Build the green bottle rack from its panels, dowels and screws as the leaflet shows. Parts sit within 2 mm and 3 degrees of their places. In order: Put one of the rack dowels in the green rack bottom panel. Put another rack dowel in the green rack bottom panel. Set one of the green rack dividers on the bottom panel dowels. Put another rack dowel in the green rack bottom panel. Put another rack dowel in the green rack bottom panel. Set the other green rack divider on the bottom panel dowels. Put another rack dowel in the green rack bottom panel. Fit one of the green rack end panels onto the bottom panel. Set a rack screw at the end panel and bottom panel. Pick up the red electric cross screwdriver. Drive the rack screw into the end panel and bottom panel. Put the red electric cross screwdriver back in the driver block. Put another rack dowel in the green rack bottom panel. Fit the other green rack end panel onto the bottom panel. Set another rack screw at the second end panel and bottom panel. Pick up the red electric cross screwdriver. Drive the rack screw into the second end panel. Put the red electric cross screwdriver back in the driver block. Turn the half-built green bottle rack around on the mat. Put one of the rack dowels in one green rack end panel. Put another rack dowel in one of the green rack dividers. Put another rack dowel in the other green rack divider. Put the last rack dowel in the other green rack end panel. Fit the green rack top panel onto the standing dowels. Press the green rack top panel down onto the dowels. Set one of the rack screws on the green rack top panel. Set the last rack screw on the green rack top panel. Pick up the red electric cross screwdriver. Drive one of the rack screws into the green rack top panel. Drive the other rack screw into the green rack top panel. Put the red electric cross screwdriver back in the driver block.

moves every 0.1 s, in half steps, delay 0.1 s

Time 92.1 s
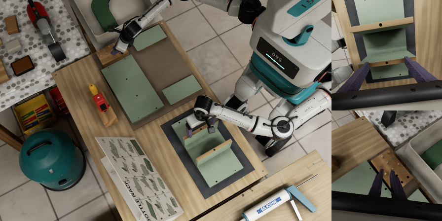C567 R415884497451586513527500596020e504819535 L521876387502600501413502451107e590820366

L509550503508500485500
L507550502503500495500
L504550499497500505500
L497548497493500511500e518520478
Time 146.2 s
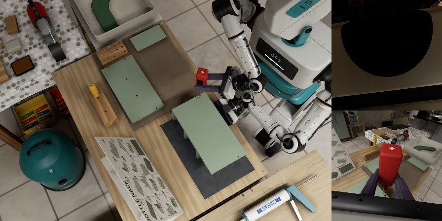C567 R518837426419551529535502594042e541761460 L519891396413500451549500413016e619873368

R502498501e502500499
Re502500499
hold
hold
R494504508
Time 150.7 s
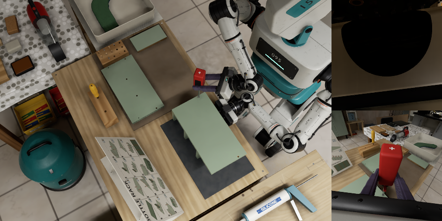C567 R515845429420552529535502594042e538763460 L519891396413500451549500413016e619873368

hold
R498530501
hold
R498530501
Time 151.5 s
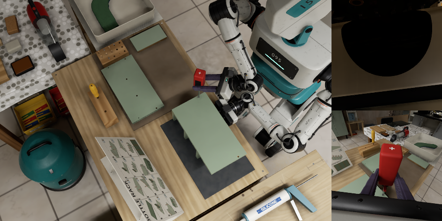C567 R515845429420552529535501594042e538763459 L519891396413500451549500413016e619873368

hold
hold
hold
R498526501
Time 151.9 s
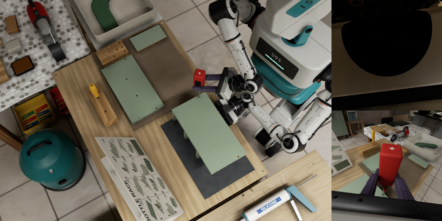C567 R515846429420552529535501594042e538764459 L519891396413500451549500413016e619873368

R498526501
R498528501
R498528501
R498530501
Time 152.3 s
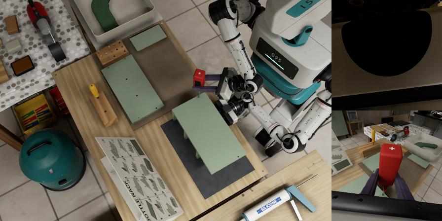C567 R515846429420552529535501594042e538764459 L519891396413500451549500413016e619873368

hold
R498530501
R498532501
hold
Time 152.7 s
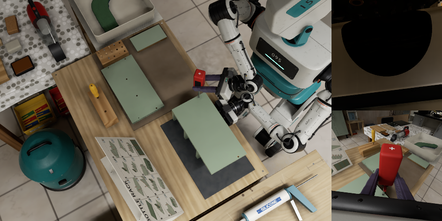C567 R515846429420552529535501594042e538764459 L519891396413500451549500413016e619873368

hold
hold
hold
hold
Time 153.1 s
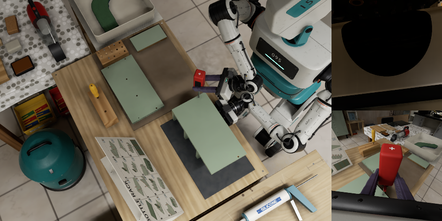C567 R515847429420552529535501594042e538764459 L519891396413500451549500413016e619873368

hold
hold
R498530501
hold
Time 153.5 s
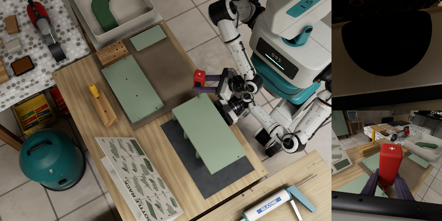C567 R515847429420552529534501594042e538764459 L519891396413500451549500413016e619873368

hold
hold
R498530501
hold
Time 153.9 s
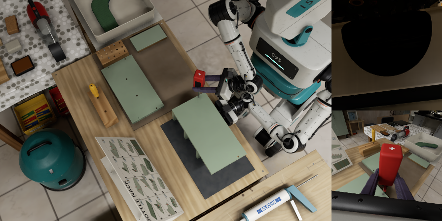C567 R515847429420552529534501594042e537764458 L519891396413500451549500413016e619873368

hold
hold
hold
hold
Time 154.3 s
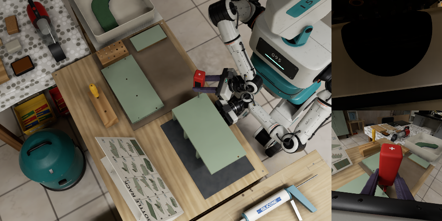C567 R515847429420552528534501594042e537764458 L519891396413500451549500413016e619873369

hold
R499530502e501508489
R499532502
R498534501
R498534501
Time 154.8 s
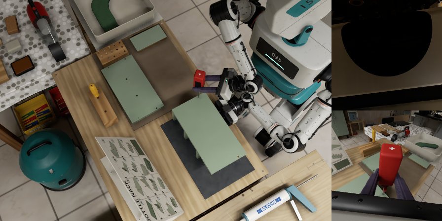C567 R515847429419552528534501594042e538764458 L519891396413500451549500413016e619873369

hold
hold
R500516500499504498500
R502494499501504502500 L500494500
R494466500 L501478498498500501500
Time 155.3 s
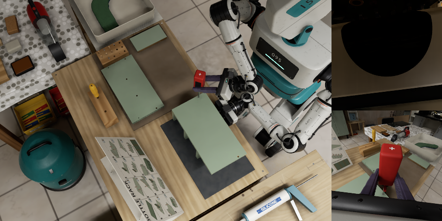C567 R516847429419551529534501594042e539764458 L519891396413500451549500413016e619873368

R479444498498498501500 L501454496493500496500
R435464492498484501500e475480549 L503426489471500488500e486464469
R394496486501474502500e455496553 L506418479449500477500e480448460
R370514484501470502500 L507430473439500470500e481442458
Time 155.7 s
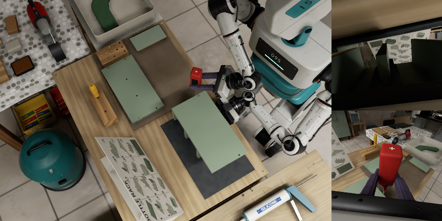C567 R509840428418552525531501595042e536761465 L519883394413501451548490413016e618869365

R368518483501468502500e417534571 L508442471434500467500e484442461
R370516482500466500500e393564584 L510452470432500468500e487442464
R370518482498468501500e392586595 L509460468434500467500e488442468
R370516482499468502500e408596598 L507468469434500467500e490442472
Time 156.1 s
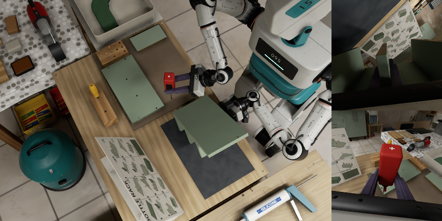C567 R480844424415552506508501600042e518768480 L521871388412501452538440430016e615856355

R370516482499468502500e427602597 L510472470435498469500e491442476
R368514483499468502500e447594589 L512476469436498469500e492444479
R368514485499468502500e471570571 L510480470438500468500e495446483
R370514482499466502500e483560555 L509484472446500474500e496450487
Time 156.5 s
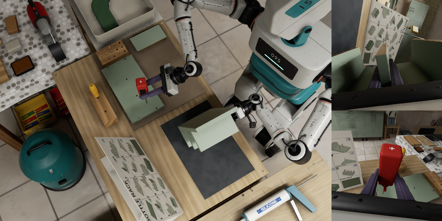C567 R451848420416552486485501599042e502789500 L523866381412501452516406469016e614843349

R373512481499466502500e486552538 L506486479459500481500e497464490
R376512485499470502500e490538515 L505490488478498490500e497482497
R389510485499472502500e493526496 L503492495494498500500e496496501
R415506488499478502500e496516487 Le499502502
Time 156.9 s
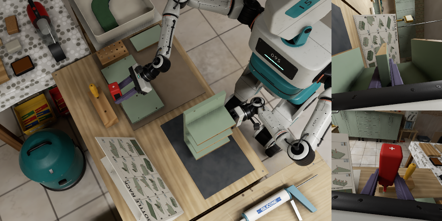C567 R423852416421552467462501592042e499799508 L525865377413501452498400500016e613835347

R445500491499484502500
R475496493
R494494495
hold
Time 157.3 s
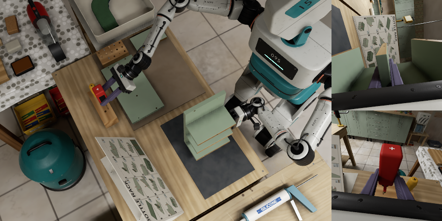C567 R409854415426552458451501587042e498802505 L525865377413500451499400501016e613835347

hold
hold
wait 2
R502494501
hold
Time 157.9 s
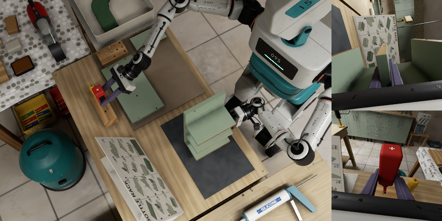C567 R409854414425551458451501587042e498802505 L525865377413500451499400501016e613835347

hold
hold
L504498493483500492500
L508502483463500480500
L509504474448500472500e510482491
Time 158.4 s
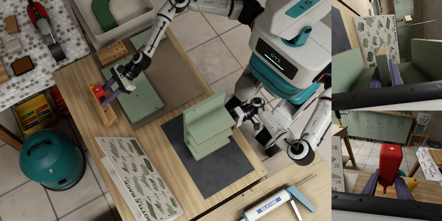C567 R409854414425551458451501587042e498802505 L525865376413500451496400506016e613834347

L510506472439500470500e523502487
L512512469436500469500e531512485
L512516469436500467500e530512487
L512518469436500467500e528514490
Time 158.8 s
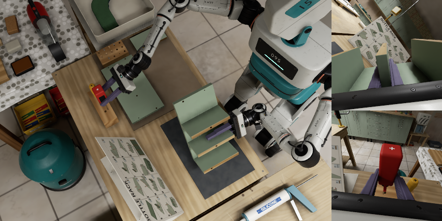C567 R409854414426552458451501587042e498802505 L527868370412501452472417549016e617832344

L512526469438500466500e525520495
L512536469438500468500e524526497
L510544470438500468500e527534498
L511556474443500471500e528546502
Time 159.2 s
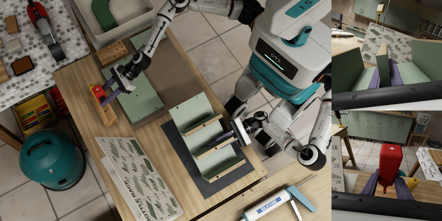C567 R409854414425551458451501587042e498802505 L529875363413501452455462581016e623835342

L508560479456500478500e523550508
L505552490476500488500e520548511
L501534498493500498500
L501514504
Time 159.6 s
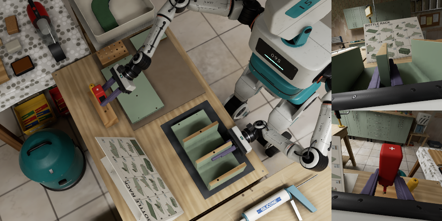C567 R409854414425552458451501587042e498802505 L531889358413501451451501587016e628845343

L501502504
hold
hold
hold
L501506504500502500524
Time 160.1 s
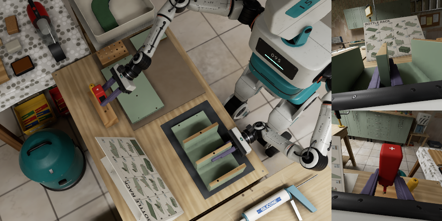C567 R409854414425551458451501587042e498802505 L531891358413500451451500587016e629847343

hold
hold
hold
hold
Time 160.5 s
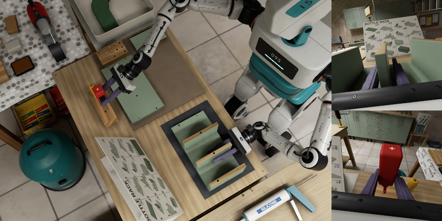C567 R409854414425551458451501587042e498802505 L530891358412500452452500588040e628847344

hold
hold
hold
R490504501
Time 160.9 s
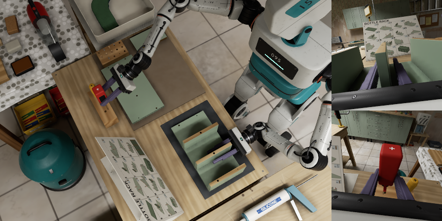C567 R409854414425551458451501587042e498802505 L531892358412500452452500588040e629847344

R479510500499500502500
R481516499
R490522501
R496528501
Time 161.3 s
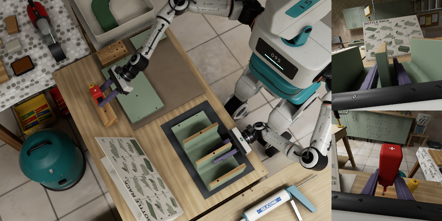C567 R406857414425551457451501587042e498804503 L531892358412500452452500588040e629847344

R500538500
R500548500
R500556500
R500550500
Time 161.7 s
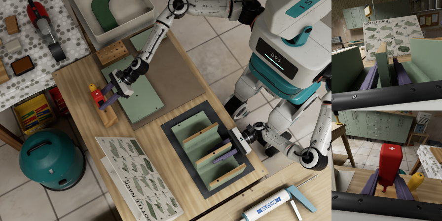C567 R405866414425550457451501587042e497808502 L531892358412500452452500588040e629847344

R502538499
R502520501
hold
hold
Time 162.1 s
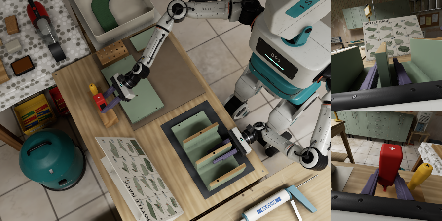C567 R405874414425550457451501587042e497813501 L531892358412500452452500588040e629847344

hold
hold
R500498500
R498498501
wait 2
R500496500500500500500
hold
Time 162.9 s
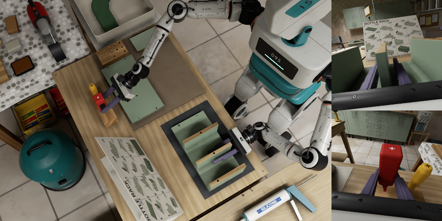C567 R405874414425551457451501587042e497813501 L531892358412500452452500588040e629847344

R500498500500500500526
hold
hold
hold
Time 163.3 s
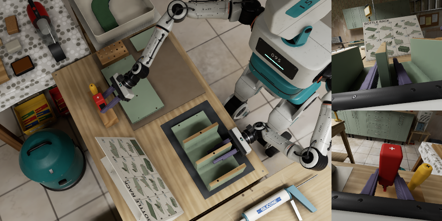C567 R405874414425551457451501587042e497813500 L531892358412500452452500588040e629847344

hold
hold
hold
hold
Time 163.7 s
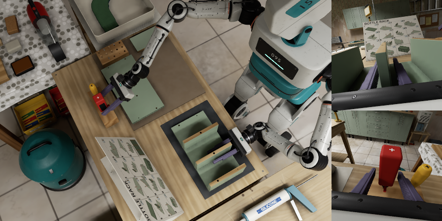C567 R405873414425551457451501587068e497813500 L531892358412500452452500588040e629847344

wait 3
R500502500
R500504500
hold
hold
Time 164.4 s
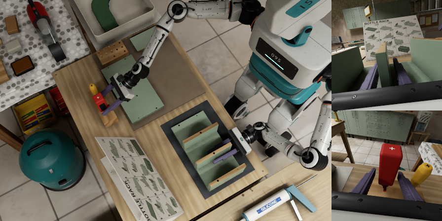C567 R405874414425551457451501587068e497813500 L531892358412500452452500588040e629847344

hold
R520488511
R538474522
R554462540499502498500
R559462558501506496487
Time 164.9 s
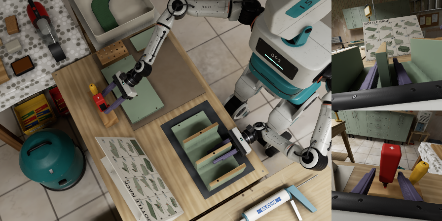C567 R409871417425551457451501587068e497812506 L531892358412500452452500588040e629847344

R536486592502518487500e516480575
R505516622502530479474e516486560
R489534637503536474500
R485536640505536474483
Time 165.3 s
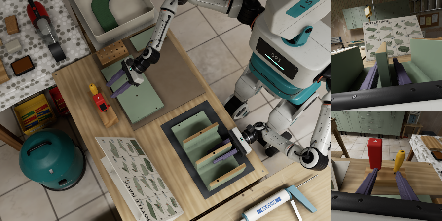C567 R417868436425558468463504593045e500808522 L531892358412500452452500588040e629848344

R485536640505536474500
R487536638505538474492
R487534638505538474500
R488532635505538475500
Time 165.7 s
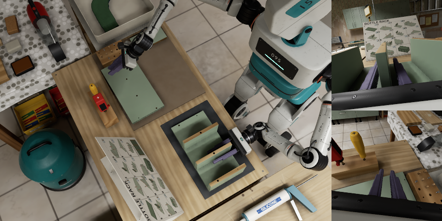C567 R413876467432573490491506599020e503809532 L531892358412500452452500588040e629848344

R491532630505536475500
R492530619504532478500
R494522592503526482500
R497514559503518489500
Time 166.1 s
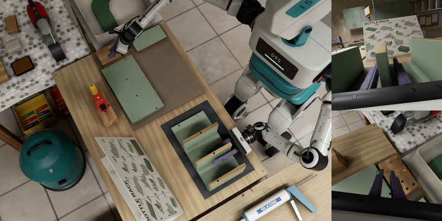C567 R411883495446584508518502598020e505811535 L531892358412500452452500588040e629848344

R497506526
R498502509
hold
hold
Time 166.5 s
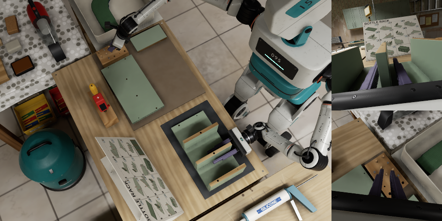C567 R410885503452586513526500597020e505811535 L531892358412500452452500588040e629848344

R492516502
R487534504
R489538505
R496532501
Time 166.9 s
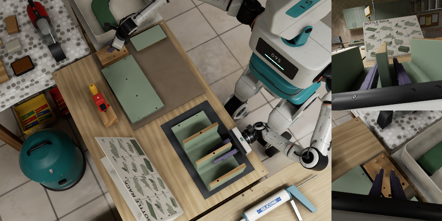C567 R409889504451586513526500596020e504813533 L531892358412500452452500588040e629848344

R500518500
hold
hold
R500500500500500500480
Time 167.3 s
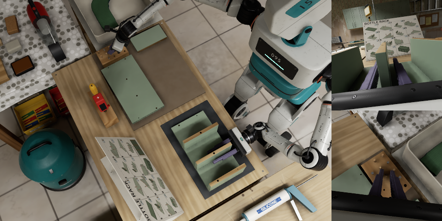C567 R408893504451586513526500597020e503814532 L531892358412500452452500588040e629848344

hold
hold
hold
hold
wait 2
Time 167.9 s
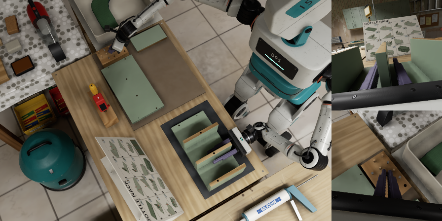C567 R408893504451586513526500597006e503814532 L531892358412500452452500588040e629848344

hold
R500478500 L500476500
R501454498 L500448500
R511440488 L499416498e508450479
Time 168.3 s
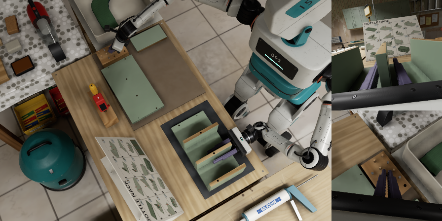C567 R408891504451586513526500597006e503814533 L531890358412500452452500588040e629847343

R524444476500496500500 L499392498
R551468447499490498500 L501376498501500498500
R575494421499486498500 L506378492507502494503e532420476
R584506410500486500500e504494507 L514400477520506482500
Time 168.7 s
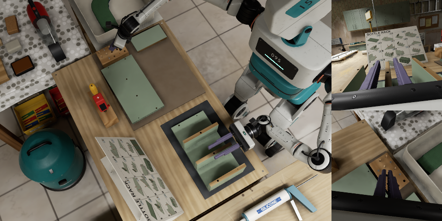C567 R415881498451587511522500597006e505811537 L531868358412501452452500588040e633834338

R582508411500486500500e499492496 L525426465532510468500
R578508418499486498500e495494489 L536458468537512464500
R570508427499486498500e494496487 L543486475537514464500
R564508433499488498500e494492485 L546498478537512464500
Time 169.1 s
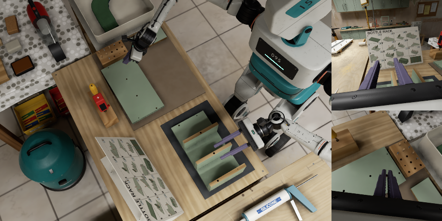C567 R433882479450586506512500599006e506810537 L536851352413528461457491590043e652811333

R557506439500490500500 L547500484536510466500e578442518
R552504443500490500500 L550500492533510469500
R551506447499490498500 L551498495531510472500
R554506444499490498500 L556498498531510470500e543496512
